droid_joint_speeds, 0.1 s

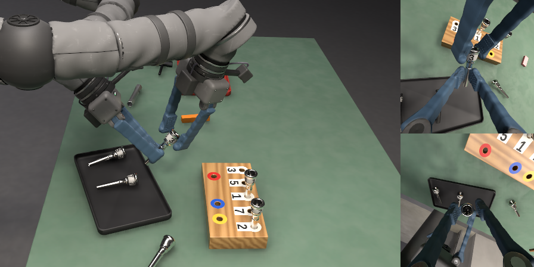R joints 88 0 -92 45 149 -125 42, 579 7 153, -34 2 -94, 70 -67 -26, 35. L joints 72 17 -90 113 71 -120 155, 542 -12 118, 67 3 -74, 28 -93 22, 10. Camera 720 -810 708, -9 83 -55, 99 15 6

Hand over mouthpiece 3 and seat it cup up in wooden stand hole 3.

[-0.01, 0.00, 0.00, 0.00, -0.01, 0.01, 0.00, 0.71, 0.00, 0.00, 0.00, 0.00, 0.00, 0.00, 0.00, 1.00]
